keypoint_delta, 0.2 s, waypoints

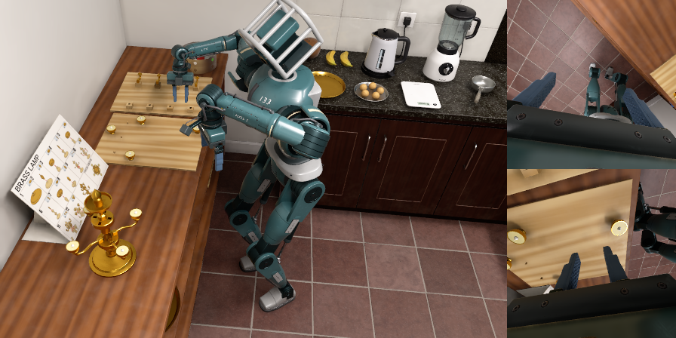R -274 1243 1771, -1 96 -27, 100 0 -5, 38. L -87 964 1088, 0 100 0, -41 0 91, 110. Base. Camera 1407, 3 68 73, 100 -4 0

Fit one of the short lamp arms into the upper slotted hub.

R520508621500504518500504518 L500501500 B499500500
